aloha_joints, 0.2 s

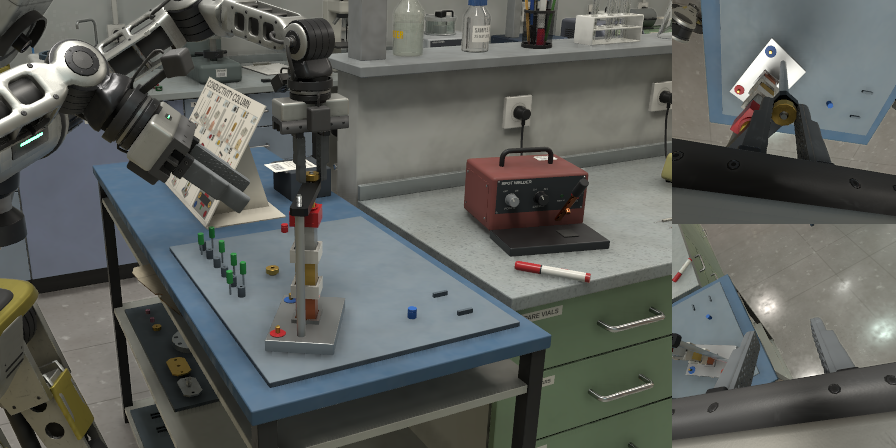R joints 122 73 -93 129 -104 70 51, 459 -243 343, 77 14 -62, 18 -98 0, 55. L joints 125 21 -121 77 -55 83 162, 505 123 257, 0 1 -100, 89 45 1, 24. Torso joints 432. Base. Camera 627 -1059 607, -6 94 -34, 100 7 0
[2.181, 0.364, -2.120, 1.344, -0.955, 1.446, 2.819, 0.22, 2.128, 1.269, -1.631, 2.256, -1.824, 1.225, 0.894, 0.50, 0.432, 0.000, 0.000, 0.000]

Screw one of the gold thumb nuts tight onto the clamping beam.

[2.177, 0.367, -2.112, 1.345, -0.962, 1.449, 2.722, 0.15, 2.128, 1.269, -1.631, 2.256, -1.824, 1.225, 0.894, 0.50, 0.432, 0.000, 0.000, 0.000]
